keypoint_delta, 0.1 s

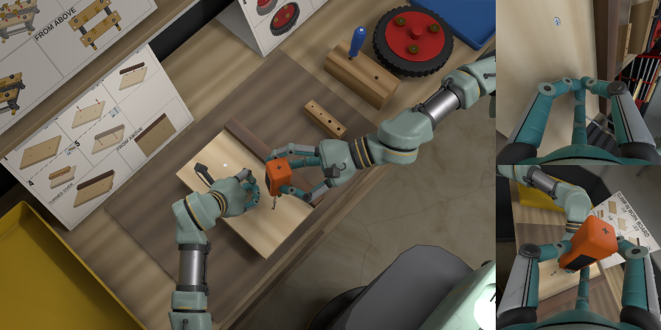R 66 1063 392, -91 39 -17, -20 -2 98, 58, tips 0 -19 143, 34 31 148, -31 33 148. L 3 1268 449, 49 71 51, 22 -66 72, 0, tips 0 12 145, 3 -1 143, -9 -2 146. Base. Camera 1345, 0 93 37, 100 0 0

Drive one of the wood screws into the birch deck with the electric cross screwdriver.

R500503501495498514501498486t500529482i490478497m508478497 L500505500500504497502497503t500498500i501495501m503500499
